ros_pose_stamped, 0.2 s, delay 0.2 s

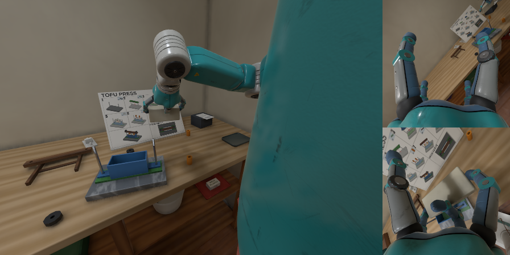R 421 -413 241, 55 -46 -70, -53 46 -72, 59, tips 0 -90 114, 52 0 123, 0 -17 79, -60 0 122. L 344 318 390, 59 -80 -7, -80 -60 5, 126, tips 0 73 123, 73 0 123, 0 -73 123, -73 0 123. Base. Head -60 23. Camera 122 -80 361, 46 -80 -40, -87 -50 0
right_pose: {position: {x: 0.4213, y: -0.4132, z: 0.2410}, orientation: {x: -0.385, y: 0.837, z: -0.352, w: 0.168}}
right_gripper: {position: 0.0591}
right_thumb: {thumb_x: 0.0000, thumb_y: -0.0898, thumb_z: 0.1136}
right_index: {index_x: 0.0523, index_y: 0.0000, index_z: 0.1233}
right_middle: {middle_x: 0.0000, middle_y: -0.0172, middle_z: 0.0793}
right_ring: {ring_x: -0.0599, ring_y: 0.0000, ring_z: 0.1221}
left_pose: {position: {x: 0.3436, y: 0.3179, z: 0.3895}, orientation: {x: 0.662, y: -0.313, z: 0.600, w: 0.322}}
left_gripper: {position: 0.1261}
left_thumb: {thumb_x: 0.0000, thumb_y: 0.0727, thumb_z: 0.1231}
left_index: {index_x: 0.0728, index_y: 0.0000, index_z: 0.1231}
left_middle: {middle_x: 0.0000, middle_y: -0.0728, middle_z: 0.1231}
left_ring: {ring_x: -0.0728, ring_y: 0.0000, ring_z: 0.1231}
base: {forward: 0.0000, left: 0.0000, turn_left: 0.000}
head: {pan: -1.047, tilt: 0.407}

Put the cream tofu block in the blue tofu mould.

right_pose: {position: {x: 0.4696, y: -0.3271, z: 0.2259}, orientation: {x: -0.364, y: 0.846, z: -0.354, w: 0.163}}
right_gripper: {position: 0.0590}
right_thumb: {thumb_x: 0.0000, thumb_y: -0.0897, thumb_z: 0.1137}
right_index: {index_x: 0.0345, index_y: 0.0000, index_z: 0.1225}
right_middle: {middle_x: 0.0000, middle_y: -0.0171, middle_z: 0.0799}
right_ring: {ring_x: -0.0444, ring_y: 0.0000, ring_z: 0.1230}
left_pose: {position: {x: 0.3433, y: 0.3180, z: 0.3893}, orientation: {x: 0.661, y: -0.313, z: 0.600, w: 0.323}}
head: {pan: -1.044, tilt: 0.408}
